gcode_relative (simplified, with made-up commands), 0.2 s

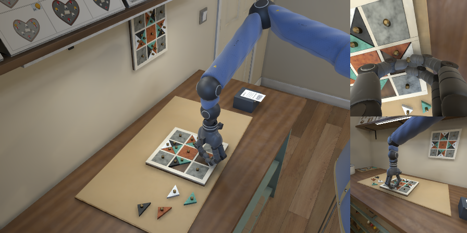R 610 -257 34, -4 -2 -100, -89 46 2, 0, tips 0 -14 159, 15 12 161, -15 3 157. Base. Camera 444 765 1004, 24 -77 -58, -96 -29 -1

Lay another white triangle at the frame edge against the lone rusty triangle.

G91 G1 X-0.1 Y-0.1 Z-1.4 A1.0 B0.3 C0.0 S0.0
